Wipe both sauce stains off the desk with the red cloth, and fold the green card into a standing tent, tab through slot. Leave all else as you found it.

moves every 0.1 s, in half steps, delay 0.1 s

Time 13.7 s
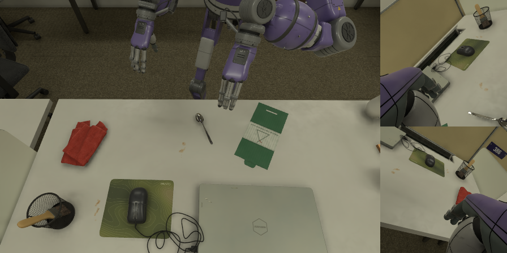C560 R459648406500600500464500407096t515488623i521606624m504606625r487607622e471640491 L527631355500600500535500594096t515512623i521394624m504394625r487393622e605612389

hold
R500508500 L500508500e494518506
R501526503503500499500e496520502 L500526500503500499500e485550512
R501544503e492536505 L501546503e476578518
R502550501e491544506 L501552503e475588520
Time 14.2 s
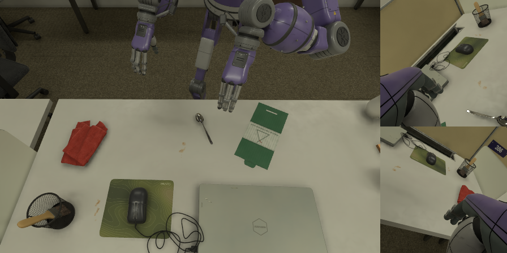C560 R460651406500600501464501407096t515488623i521606624m504606625r487607622e471642491 L527635356500600502535498594096t515512623i521394624m504394625r487393622e604616390

R500554500e490544508 L500552500e477586521
R501556503503500499500e495542508 L499542497497500501500e476578518
R501552506504500498500e498542503 L498534499e472572513
R501532506e496538495 L498516499e470558507
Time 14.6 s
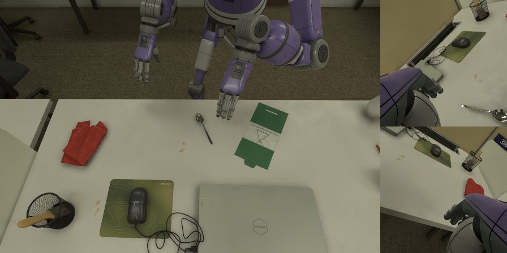C560 R460664407501600503464503407096t515488623i521606624m504606625r487607622e470653493 L527646356500600501536499593096t515512623i521394624m504394625r487393622e598637395

L500502500e478532505
hold
hold
hold
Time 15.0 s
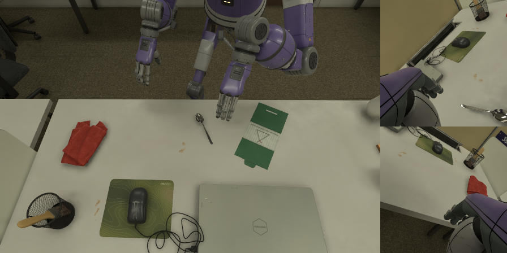C560 R460665407501600503464503407096t515488623i521606624m504606625r487607622e469655493 L527646356500600501536500593096t515512623i521394624m504394625r487393622e595641396

hold
B500499503
B500496510
B500491520
B501486531
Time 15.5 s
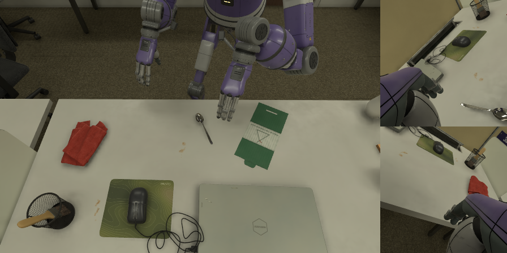C560 R460665407501600503465503406096t515488623i521606624m504606625r487607622e468655492 L528646356500600501534499594096t515512623i521394624m504394625r487393622e595641397

B501482541
L498500499 B502478550
B502474558
R500500500 B502471567
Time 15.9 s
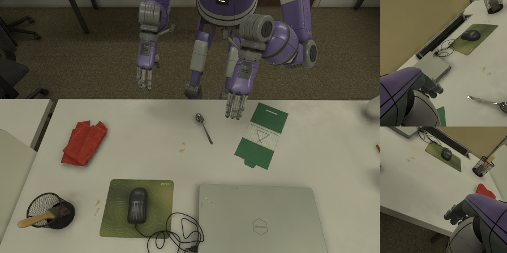C560 R462665400501600503478503403096t515488623i521606624m504606625r487607622e457655484 L536646357500600501522499598096t515512623i521394624m504394625r487393622e597641409

L497500501498500499500 B503468573
B503466578
B503465580
B504464583
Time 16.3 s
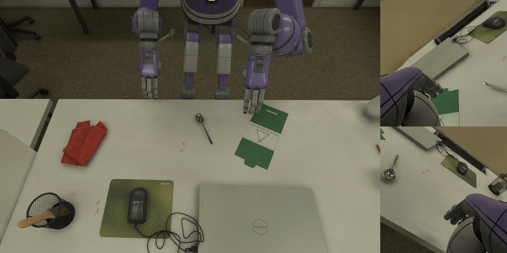C560 R467665388500600503499503400096t515488623i521606624m504606625r487607622e444655469 L548646363500600500501500600096t515512623i521394624m504394625r487393622e597641427

B504464584
B504464584
B504464583
B503466578
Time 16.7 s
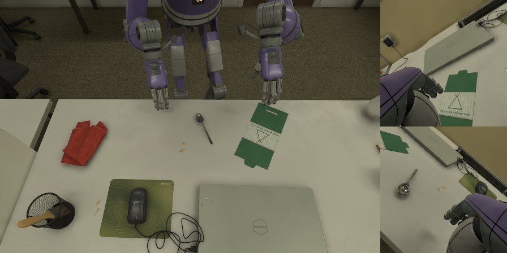C560 R474665378499600503521503402096t515488623i521606624m504606625r487607622e436655455 L559646371500600500479500598096t515512623i521394624m504394625r487393622e594641441

B503467575
B502470570
B502473563
B502476556
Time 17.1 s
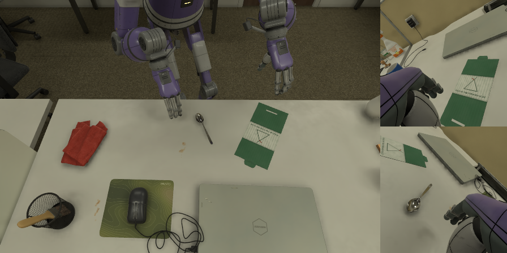C560 R484666369499600503543503410096t515488623i521606624m504606625r487607622e429655432 L568646382500600500457500590096t515512623i521394624m504394625r487393622e585641460

B502479547
B501484536
B500489525
B500494516
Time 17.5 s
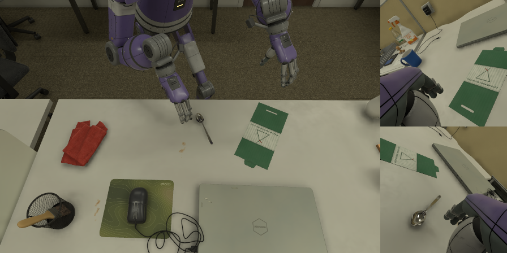C560 R490666365498600503554503416096t515488623i521606624m504606625r487607622e427655422 L572646388500600500446500584096t515512623i521394624m504394625r487393622e580641468

hold
hold
hold
hold
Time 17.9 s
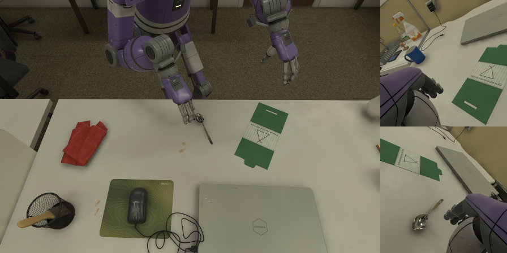C560 R492666365498600503556503417096t515488623i521606624m504606625r487607622e428655421 L573646390500600500444500583096t515512623i521394624m504394625r487393622e579641468

hold
R484492480500504500500t500504501i500497501m500496500r500496500
R467484459500510500500i500495501m500495500r500495500
R451478440500516500500m500495500r500495500
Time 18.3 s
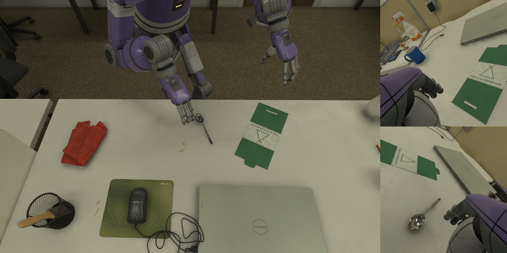C560 R489664361498600503553503415096t515491624i521603625m504603625r488603622e427654419 L573646390500600500444500583096t515512623i521394624m504394625r487393622e579641468

R439474428500518500500t500503501i500496501m500499500r500496500
R431472427497522501500t500510502i500496501m500498500
R422472433497524501500t500503500i500498500m500498500
R411476443497528501500t500506501i500497500
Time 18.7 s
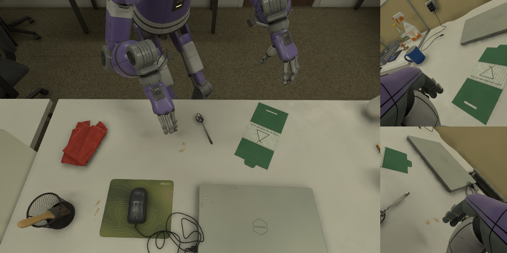C560 R477659348499600502542503409088t515497625i521598626m504601625r488600622e425653413 L573646390500600500444500583096t515512623i521394624m504394625r487393622e579641468

R404480453500532500500t500514501i500492501m500495500
R400484467500534500500t500497499i500501499m500499500
R397488479497536501500i500503499
R396492492497536501500t500490498
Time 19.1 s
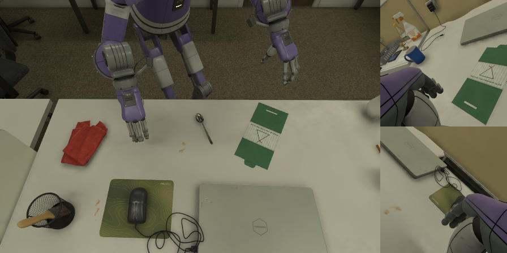C560 R454655339500600502517502402083t515499625i521596626m504598625r488599622e419650413 L573646390500600500444500583096t515512623i521394624m504394625r487393622e579641468

R395496501499536502500
R397498505499536502500
R397502505499534502500
R395508501499530502500
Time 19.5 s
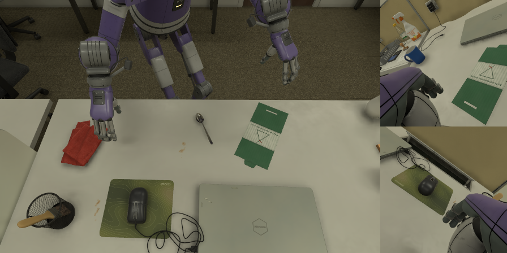C560 R433654339501600501492501400088t515495624i521598625m504599625r488599622e415649420 L573646390500600500444500583096t515512623i521394624m504394625r487393622e579641468

R394516494499526502500
R397526486499518502500
R403532480499512502500e492496512
R425530480499506502500
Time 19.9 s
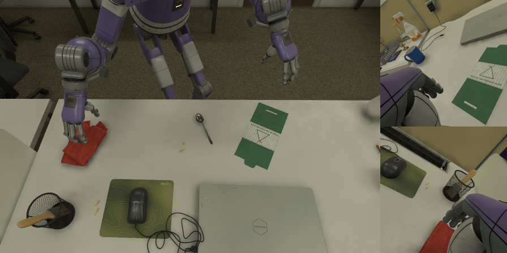C560 R414658338500600501479501402088t515495624i521598625m504599625r488599622e413648424 L573646390500600500444500583096t515512623i521394624m504394625r487393622e579641468

R444526483
R472514492
R492506497
hold
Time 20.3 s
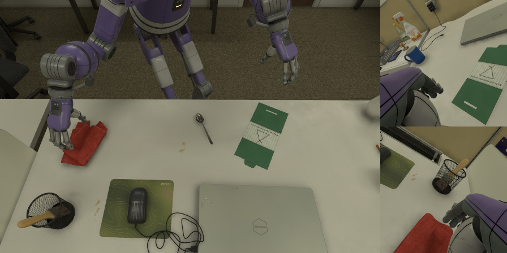C560 R404662335500600500477500403088t515495624i521598625m504599625r488599622e411648425 L573646390500600500444500583096t515512623i521394624m504394625r487393622e579641468

hold
hold
hold
R500514500
R501530498
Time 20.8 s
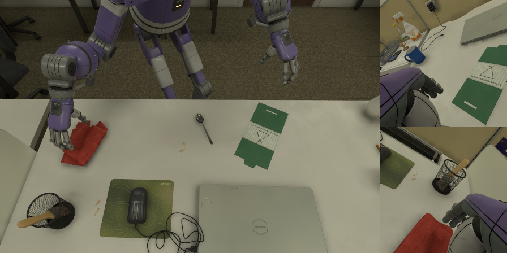C560 R404663335500600500477500403088t515495624i521598625m504599625r488599622e412648425 L573646390500600500444500583096t515512623i521394624m504394625r487393622e579641468

R500540500
R500538500
R500536500
R500532500
